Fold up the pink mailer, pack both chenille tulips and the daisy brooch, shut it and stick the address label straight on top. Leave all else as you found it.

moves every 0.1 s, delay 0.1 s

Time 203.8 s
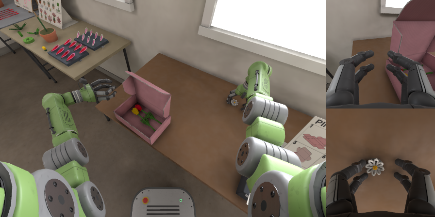C555 R612673379500600500582500443066t518459647i518541646m482541647r482460646e580595310 L432637379580521556557500418030t519523646i518477646m482477646r482523647e425613281 E500555

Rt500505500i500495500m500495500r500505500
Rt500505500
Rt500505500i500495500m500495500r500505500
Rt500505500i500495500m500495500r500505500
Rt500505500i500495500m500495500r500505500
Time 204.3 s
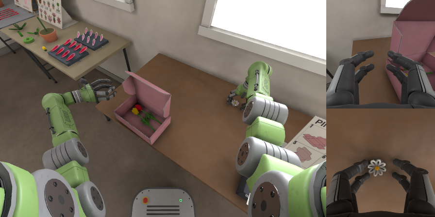C555 R612673379500600500582500443055t518465647i518535646m482536647r482465646e580595310 L432637379580521556557500418030t519523646i518477646m482477646r482523647e425613281 E500555

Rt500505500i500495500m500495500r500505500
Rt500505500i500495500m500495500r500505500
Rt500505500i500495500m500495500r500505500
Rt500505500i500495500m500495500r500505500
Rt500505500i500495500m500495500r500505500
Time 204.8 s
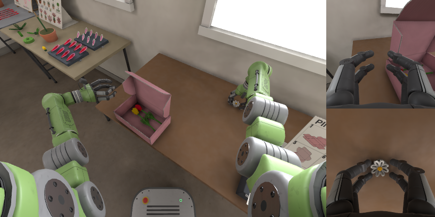C555 R612673379500600500582500443042t518472647i518529646m482529647r482471646e580595310 L432637379580521556557500418030t519523646i518477646m482477646r482523647e425613281 E500555

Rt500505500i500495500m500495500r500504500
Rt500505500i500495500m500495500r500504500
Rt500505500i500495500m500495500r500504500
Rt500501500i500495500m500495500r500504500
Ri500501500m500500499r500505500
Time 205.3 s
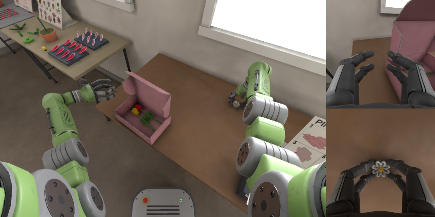C555 R612673379500600500582500443029t518478647i518523647m482523647r482477647e580595310 L432637379580521556557500418030t519523646i518477646m482477646r482523647e425613281 E500555

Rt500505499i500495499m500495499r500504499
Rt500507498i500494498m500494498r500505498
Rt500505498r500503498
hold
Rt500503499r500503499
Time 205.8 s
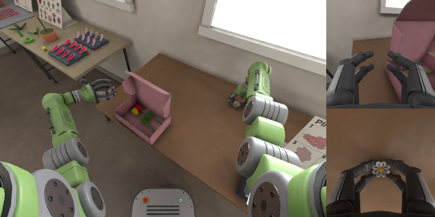C555 R612673379500600500582500443027t518480647i518522647m482522646r482479646e580595310 L432637379580521556557500418030t519523646i518477646m482477646r482523647e425613281 E500555

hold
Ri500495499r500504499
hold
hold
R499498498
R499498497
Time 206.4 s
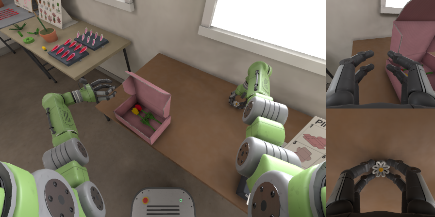C555 R612673379500600500582500443026t518479647i518522646m482521646r482478646e580595310 L432637379580521556557500418030t519523646i518477646m482477646r482523647e425613281 E500555

hold
hold
hold
R500488498
R500476498
R499462499505500498500e494502490
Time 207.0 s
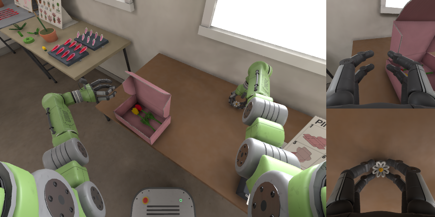C555 R612671379500600500582500443025t518480646i518521646m482521646r482478646e580595309 L432637379580521556557500418030t519523646i518477646m482477646r482523647e425613280 E500555

R497455497509500496500t500504499r500505499
R493450494513497493500i500495498r500506499
R485451490514493492500m500495499
R468465484510483493500i500494498
R453483478504474493500t500504499i500495499
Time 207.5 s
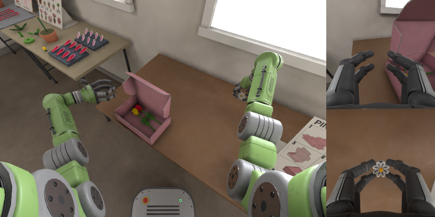C555 R610650378509598518585502447024t518480646i518520646m482521646r482479646e573601297 L432638379580521556557500418030t519523646i518477646m482477646r482523647e425613281 E500555

R444495475500469493500
R441498473499468493500
R441499473499468494500e475518470 Le500499501
R442500473499468494500e477517471
R443500474499468494500e480513473
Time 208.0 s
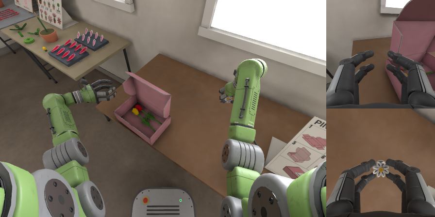C555 R583645366510596527600491495024t518481646i518520646m482521646r482479646e559612279 L432638379580521556557500418030t519523646i518477646m482477646r482523647e425613281 E500555

R442499473498467493500
R442499473498468493500
R442500474499468494500
R442500474499468494500
R443499473499468494500
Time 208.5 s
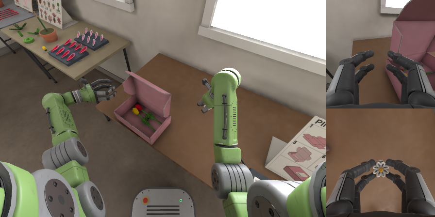C555 R553643353506595531585479548023t518481646i518520646m482521646r482480646e550616264 L432637379580521556557500418030t519523646i518477646m482477646r482523647e425612281 E500555

R444499472499468494500
R446500470499467494500
R449500464499467493500
R453500458499468493500
R457501454499468494500
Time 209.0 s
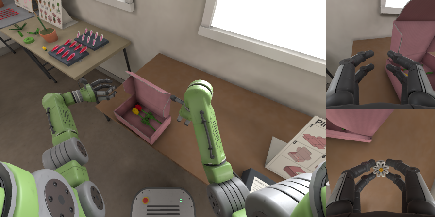C555 R525643338500595532543471586023t518481646i518520646m482521646r482480646e547618253 L432637379580521556557500418030t519523646i518477646m482477646r482523647e425612281 E500555

R458501452498467494500
R459501454498467493500
R458501460499468493500
R459502480499468494500
R459503503499468494500
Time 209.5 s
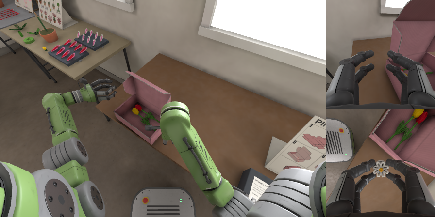C555 R503643316495595530487470594023t518481646i518520646m482521646r482480646e549618244 L432637380580521556557500418030t519523646i518477646m482477646r482523647e425612282 E500555

R459503526499468493500
R459503540499468493500
R459502547499467494500
R462501545500469495500
R476500529501480497500
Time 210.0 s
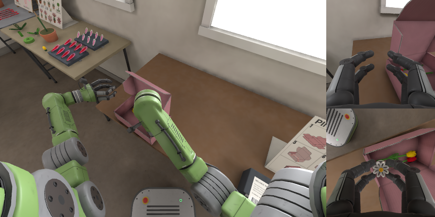C555 R484644326493597525439476576023t518481646i518520646m482520646r482480646e534617262 L432637380580521556557500418030t519523646i518477646m482477646r482523647e425612281 E500555

R491499511
hold
Rt500502499i500498499m500496499r500503499
hold
hold
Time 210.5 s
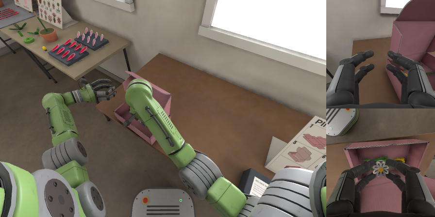C555 R476645336491597523422479560023t518481646i518520646m482520646r482480646e528615269 L433637379580521556557500418030t519523646i518477646m482477646r482523647e425612281 E500555

R500501500
R501501500
hold
hold
hold
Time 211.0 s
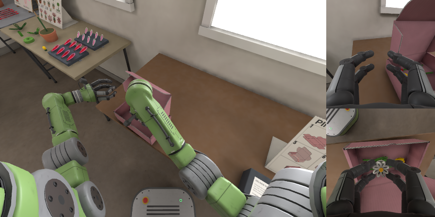C555 R476645336491597523422479559024t518481646i518520646m482520646r482479646e528616268 L432637379580521556557500418030t519523646i518477646m482477646r482523647e425612281 E500555

hold
R500516500495500496500
R500532500489500491500
R500540501488500490500
R500538501490500492500
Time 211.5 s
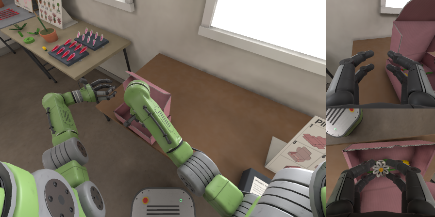C555 R476652336497599516422488561024t518481646i518521646m482520646r482479646e526615271 L432637380580521556557500418030t519523646i518477646m482477646r482523647e425612281 E500555

R501536499494500495500i500496499r500505498
R501533498t500503499i500495499m500495498r500506498
R502527498
R501520499
R501510500t500502499i500497499m500496499r500504499
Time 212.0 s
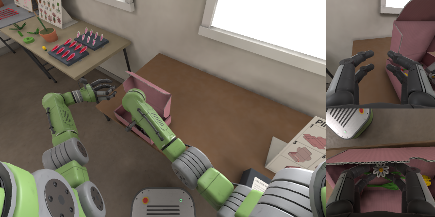C555 R476670336505600505421501561023t518481646i518520646m482520646r482480646e523618275 L433637379580521556557500418030t519523646i518477646m482477646r482523647e425612281 E500555

Ri500498499r500503499
Rt500501500
hold
Rr500504499
Ri500498500
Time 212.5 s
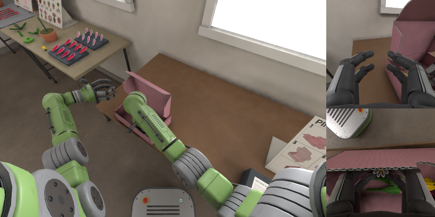C555 R476673336505600506421500561023t518481646i518520645m482520646r482479646e523619274 L432637379580521556557500418030t519523646i518477646m482477646r482523647e425612281 E500555

R501499498
hold
hold
hold
Rt500501500i500499500m500498500r500502500
Rt500501500i500501500m500499500r500501500
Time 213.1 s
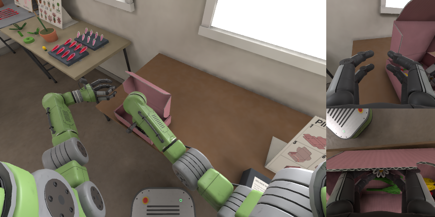C555 R476672336505600506421500561023t518481646i518520646m482520646r482479646e523619274 L432637379580521556557500418030t519523646i518477646m482477646r482523647e425612281 E500555

Rt500499500m500501500r500499500
Rt500498500i500502500m500502500r500498500
Rt500497500i500502500m500502500r500497500
Rt500496500i500503500m500503500r500497500
Rt500491500i500509500m500509500r500491500
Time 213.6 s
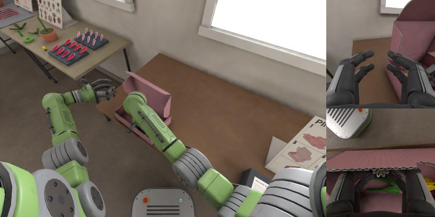C555 R476672336505600506421500561027t518479646i518522646m482523646r482477646e523619274 L432637379580521556557500418030t519523646i518477646m482477646r482523647e425612281 E500555

Rt500486500i500514500m500514500r500487500
Rm500512500r500489500
hold
hold
hold
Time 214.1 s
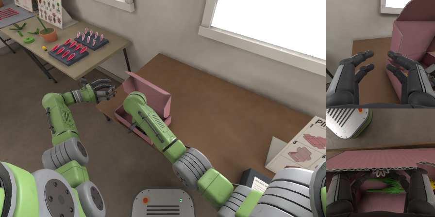C555 R476672336505600506421500561053t518465646i518534646m482535646r482465646e523619274 L432637379580521556557500418030t519523646i518477646m482477646r482523647e425612281 E500555

hold
hold
R501487499
R501473499501500502500
R501460499505500505500
R502453498509500507500e509496488
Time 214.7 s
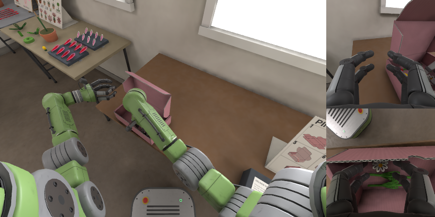C555 R476666336503600507421498561056t518464646i518536646m482537646r482464646e524617274 L433637379580521556557500418030t519523646i518477646m482477646r482523647e425612281 E500555

R502448497511500508500e510498488
R502451497511500508500
R501469498507500505500
R501488499
hold
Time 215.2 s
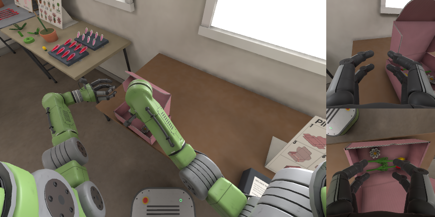C555 R476645336491597523422479559056t518464646i518536646m482537646r482464646e528615269 L432636380580521556557500418030t519523646i518477646m482477646r482523647e425612281 E500555

hold
L501498499
R501494499e500495501 L501493498e500494501
R501486499e500487501 L501485498e500486501
R501478499e500480501 L501478499e500480501
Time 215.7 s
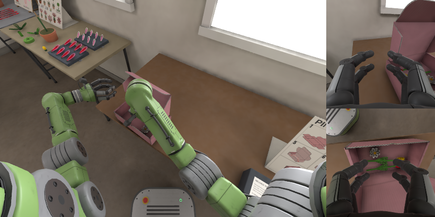C555 R476644336491597523422479559056t518464646i518536646m482537646r482464646e528616268 L432636379580521556557500418030t519523646i518477646m482477646r482523647e425613281 E500555

R501477499e500479501 L501477499e500479501
R501480499e500481501 L501480499e499480501
R501488499e500487500 L501488499e499486501
hold
hold
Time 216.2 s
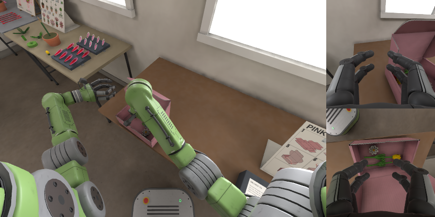C555 R476645336492597523422479559056t518464646i518536646m482537646r482464646e528615269 L432637379580521556557500418030t519523646i518477646m482477646r482523647e425612281 E500555

hold
hold
hold
B500501499
B499506495
B499514488
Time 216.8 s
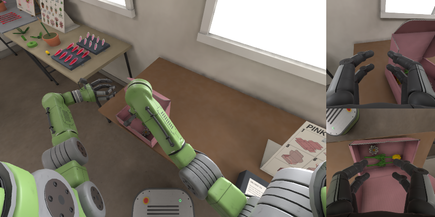C555 R476644336491597523422479559056t518464646i518536646m482537646r482464646e528615268 L432637379580521556557500418030t519523646i518477646m482477646r482523647e425612281 E500555

B498522482
R497500499500500500500 B498529476
B497536471
B498542465
B497547461
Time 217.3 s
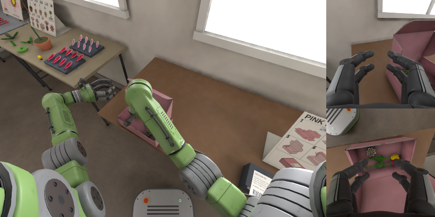C555 R476645336491597523422479559056t518464646i518536646m482537646r482464646e527615269 L432636379580521556557500418030t519523646i518477646m482477646r482523647e424612281 E500555

B497552457
B497556454
B497560451
B497562449
B497565447
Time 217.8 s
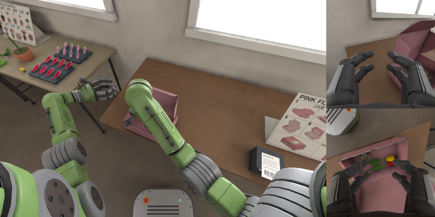C555 R476645336491597523422479560056t518464646i518536646m482537646r482464646e528615269 L432636380580521556557500418030t519523646i518477646m482477646r482523647e425612281 E500555

B497566446
B497566445
B497564446
B497563448
B497560450
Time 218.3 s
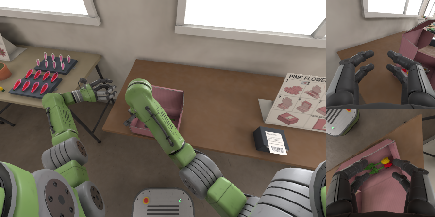C555 R476645336491597523422479560056t518464646i518536646m482537646r482464646e531615270 L433637380580521556557500418030t519523646i518477646m482477646r482523647e428612280 E500555

R502499499 B497557453
B497553456
B497549460
B497543464
B497537470
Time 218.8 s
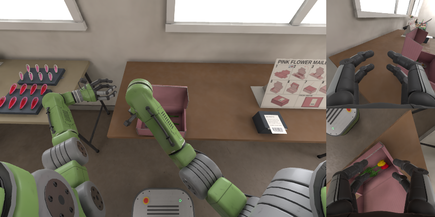C555 R477645336491597523422479560056t518464646i518536646m482537646r482464646e530615269 L433637380580521556557500418030t519523646i518477646m482477646r482523647e427612281 E500555

B498531475
B499524480
B499516486
B499508493
hold
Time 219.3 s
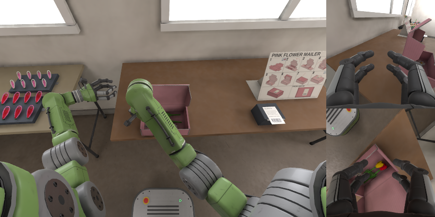C555 R477645336491597523422479560056t518464646i518536646m482537646r482464646e530615268 L433637379580521556557500418030t519523646i518477646m482477646r482523647e427612281 E500555

hold
hold
L500499499
hold
hold
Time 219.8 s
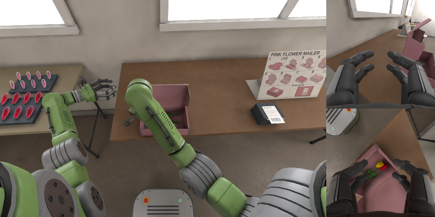C555 R476645336491597523422479560056t518464646i518536646m482537646r482464646e528615268 L432636379580521556557500418030t519523646i518477646m482477646r482523647e425612281 E500555

hold
hold
hold
R512476502501502511500 L508500490500507499500t500503500i500498500m500498500r500503500
R523453506501505522500 L514501482500514498500i500497500m500497500
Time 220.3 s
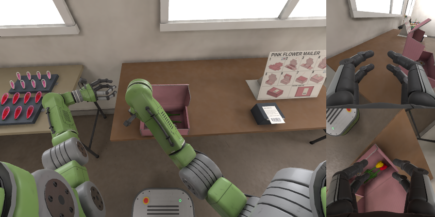C555 R476644336490597523423478560056t518464646i518536646m482537646r482464646e528615268 L433636379581521555556500417030t519523646i518477646m482477646r482523647e425612281 E500555

R530439508502506528500 L518501477501518497500t500505500i500495500m500495500r500505500
R531440508501506528500 L519501477501519497500t500503500i500497500m500497500r500503500
R531442508501506527500e522495502 L519502477500519497500t500505500i500495500m500495500r500505500e496499514
R534446510500506527500t500502500i500498500m500498500r500502500 L517502479500518498500
R543459514496506525500t500506499i500491499m500491499r500509499 L511502486500512499500e499502509
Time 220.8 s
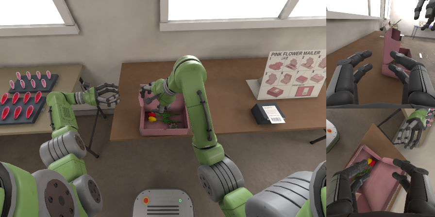C555 R489613341450582528448445566056t518464646i518536646m482537646r482464646e540610266 L441637367595516528529498404042t519529646i518471646m482471646r482529647e423609286 E500555

R553472518492506523500t500502500i500498500m500498500r500502500
R561488520488506520500t500507499i500490499m500489499r500510499
R564496521487505517500t500498501i500503501m500503501r500497501
R565500522487505516500
R564501522487505516500
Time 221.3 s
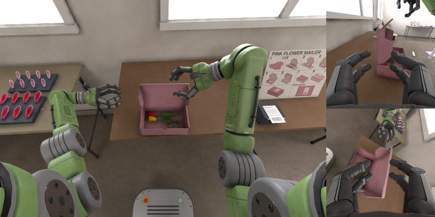C555 R517603350426563522476444579045t518469646i518530646m482530646r482470646e553604270 L443637365597515521522498402046t519531646i518469646m482469646r482531647e423609288 E500555

R563503521487505516500
R562506521486505516500t500503500i500498500m500497500r500502500
R556519519484506517500t500508498i500489498m500489498r500511498
R549534516482507519500t500502500i500498500m500498500r500502500
R538550512480508520500m500500501
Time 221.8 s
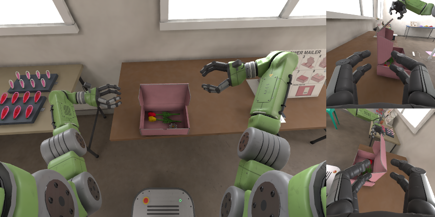C555 R547607361411543516499463593042t518471646i518528646m482528646r482472646e568596282 L443637365596516521522498402046t519531646i518469646m482469646r482531647e423609288 E500555

R528558509480508520500m500503501
R522562507480508519500t500499500
R520559506481508517500
R513539503488506511500
R504516500495503504500
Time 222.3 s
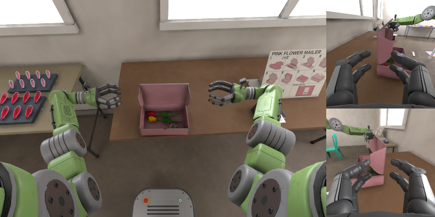C555 R561635366403515518518500598046t518469647i518531647m482531647r482469647e581602292 L443637365596516521522498402046t519531646i518469646m482469646r482531647e423609287 E500555

hold
R497500498
L499499498
hold
hold
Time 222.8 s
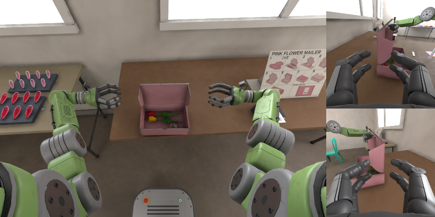C555 R561636366403515519519501598046t518469647i518531647m482531647r482469647e582603293 L443637365597515521522498402046t519531646i518469646m482469646r482531647e423609288 E500555

R499501500
hold
hold
hold
hold
R480503508 L518503508
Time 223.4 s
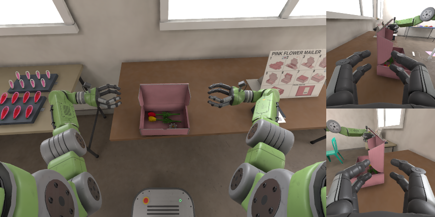C555 R561637366403515519519502598046t518469647i518531647m482530647r482469647e582603293 L443637365597515521522498402046t519531646i518469646m482469646r482531647e423609287 E500555

R461506516500499500500 L536506515e515503507
R453506516500497500500 L543507515500501500500
R457503510500496500500 L540504510500503499500
R462501504500495500500 L537501504500505499500
R466500499499494501500t500502500i500498500m500498500r500502500 L534499500500507500500t500498500i500502500m500502500r500498500
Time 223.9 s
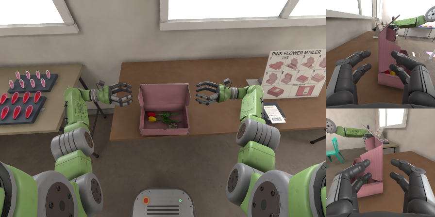C555 R544639372402515515515502599046t518469647i518531647m482531647r482469647e574606295 L458639370597515519519498402046t519531646i518469646m482469646r482531647e429611290 E500555

R472498497499492501500t500503499i500495499m500494498r500505499 L529499498499508500500t500497499i500505499m500505499r500495499
R477498497499492500500t500507499i500489498m500488497r500511498 L523499498499508499500t500493499i500511498m500510498r500489498
R483498499499495500500t500510498i500484496m500484496r500516496 L517499500499505499500t500490498i500516496m500516496r500484496
R487500500t500508499i500489498m500489498r500511498 L512499501t500493499i500511498m500511498r500489498
R491500500t500509498i500490497m500488497r500510497 L509499501t500492498i500511497m500511497r500489497
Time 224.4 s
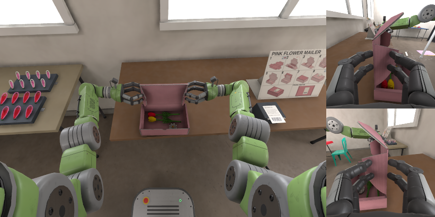C555 R531639371401514503504504600031t518475646i518522645m482522645r482478645e569605300 L472639370599514507507496400031t519525645i518478645m482477645r482521645e433609295 E500555

R491499500t500505498i500495499m500493498r500505499 L508499500i500505499m500506499r500495499
R492499501t500510498i500491498m500489497r500509498 L508499501t500491498i500509498m500510498r500490497
R493499502r500509498 L506499502t500492499r500491498
R496499502t500507499i500493499m500492498r500508498 L505499502i500508498m500508498r500492498
R497499502t500506499i500494499m500492499r500509498 L503500502t500494499i500507499m500508498r500492498
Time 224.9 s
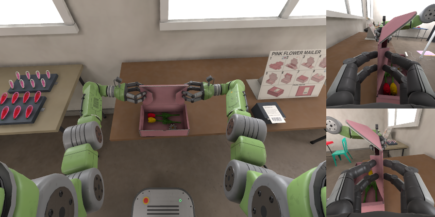C555 R527639373401514503503504600010t518485644i518511642m482511642r482488643e567606301 L476639372599514506507496400010t519515644i518489643m482488643r482511643e435610296 E500555

R497499502t500506499i500494499m500492499r500509498 L503499502t500495499i500507499m500508498r500491498
R497499502 L503499502
R497499502m500493498r500508497 L503499502t500496499r500491497
R496499501 L504500502
R495499501m500492497 L505500502m500507498
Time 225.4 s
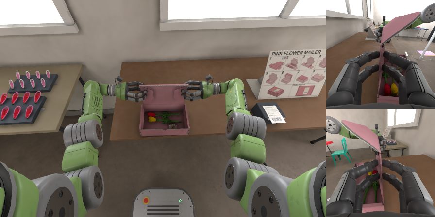C555 R526639374401514503503504600003t518489644i518508642m482509643r482492643e567605302 L476639373599514506507496400004t519511644i518492643m482491643r482509643e435609297 E500555

R495499500502500500500 L505500500501501500500i500506498
R495499494508500500500 L505500494507504501500
R495500486515500501500 L505500487514507501500
R495501481519500501500t500502499i500495498 L505501482518509501500
R495502479520499501500i500494498 L504502481519509501500
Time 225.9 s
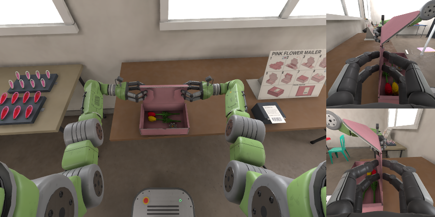C555 R526640373401514505504494600003t518490644i518508643m482509643r482492642e567608299 L477639372599515503502505400003t519511644i518492643m482491643r482509643e435609298 E500555

R496504480520499501500r500507498 L504503481519509502500r500491497
R496506481520499501500 L505505482519510503500
R496507481521500501500 L505506482519510504500
R496508481521500501500 L505506482519509504500m500505499r500489496
R496509482520499501500t500501500 L505507482519509504500
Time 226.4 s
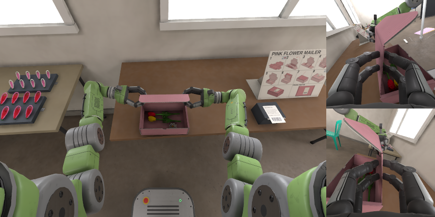C555 R526642364401511509504460591003t518490643i518509643m482508643r482491642e564616287 L477641363598520493486537408003t519511644i518492643m482492643r482510643e436612295 E500555

R496510483520499501500 L505508483519509505500
R496511484520499501500 L505509484519508506500
R496511485519499501500 L505509485517507506500i500505499m500504499r500488495
R496508489513499501500 L505506490511505504500
R496503495506500500500 Li500504499m500503499r500487494
